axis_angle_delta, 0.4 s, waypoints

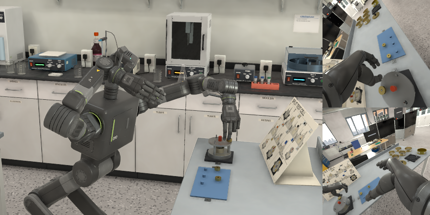R 369 -139 372, 52 63 -58, 82 -56 13, 96, tips 15 -12 123, 21 106 124, 4 106 125, -13 107 122, -28 104 102. L 552 175 132, 0 0 -100, -50 87 0, 27, tips 15 -26 124, 24 -68 126, 7 -67 125, -10 -40 65, -21 -39 59. Base. Camera 1180 -1576 819, -46 84 -29, 88 48 1

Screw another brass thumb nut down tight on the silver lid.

right position: 0.0 -0.1 0.0; rotation: 0.91 -0.42 0.07 0.1
left position: 0.7 -10.4 -7.5; rotation: 0.00 -0.01 1.00 18.9; gripper: 2.7; thumb: 0.1 0.0 0.0; index: 0.0 0.0 0.0; middle: 0.0 0.0 0.0; ring: 0.0 0.0 0.1; little: 0.0 0.0 0.0
base: 0.0 0.0 0.0
